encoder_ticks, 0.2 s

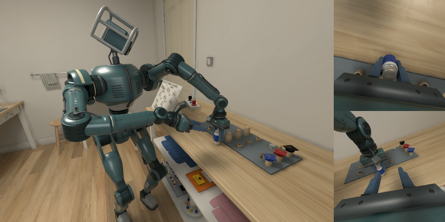R joints 76 19 -92 97 -149 25 -129, 511 144 165, 46 80 -39, 86 -51 -2, 49. L joints 111 -16 146 83 -125 -48 -151, 519 296 43, 0 0 -100, -95 31 0, 34. Torso joints 358. Base. Camera 881 -393 484, -70 62 -34, 68 73 -5
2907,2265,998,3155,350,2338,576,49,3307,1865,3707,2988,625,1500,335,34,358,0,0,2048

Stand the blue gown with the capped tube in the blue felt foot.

2907,2265,998,3155,350,2338,576,49,3360,1864,3694,3053,631,1489,318,28,358,0,0,2048
